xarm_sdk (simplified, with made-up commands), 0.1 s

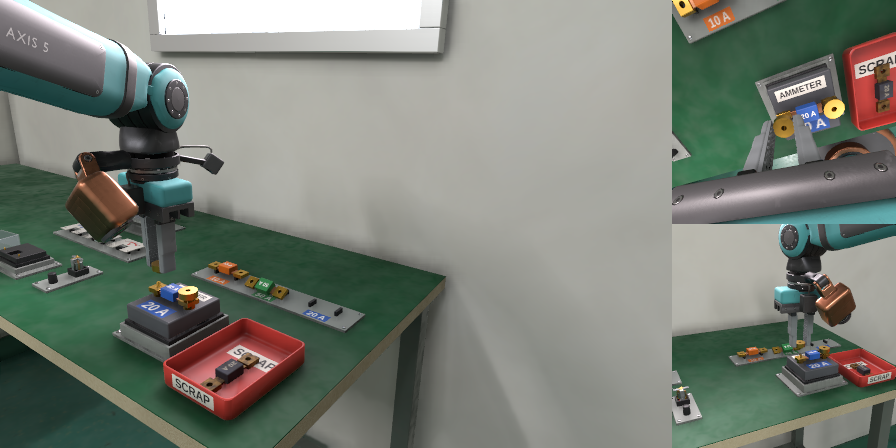R 670 4 105, 0 0 -100, -40 -92 0, 23. Camera 163 -385 359, 92 24 -31, 27 -96 4
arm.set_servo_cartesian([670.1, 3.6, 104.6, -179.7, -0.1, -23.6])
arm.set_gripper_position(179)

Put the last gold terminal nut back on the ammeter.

arm.set_servo_cartesian([663.2, 6.0, 104.6, -179.7, 0.1, -15.3])
arm.set_gripper_position(0)
